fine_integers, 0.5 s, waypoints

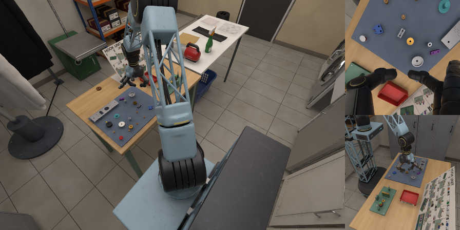R 662 -352 111, 2 2 -100, 83 56 3, 24, tips 0 -25 158, 30 119 162, 0 23 160, -30 122 159. Base. Camera -16 144 863, 36 -47 -81, -80 -60 0
66225,-35164,11076,14670,27689,433,2406,0,-2485,15772,3034,11856,16230,0,2251,16028,-3034,12244,15905,0,0,0

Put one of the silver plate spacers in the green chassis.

70606,-24893,6555,20552,23720,38,2401,0,-2456,15779,3034,12437,15646,0,2262,16020,-3034,12467,15671,-7,0,2
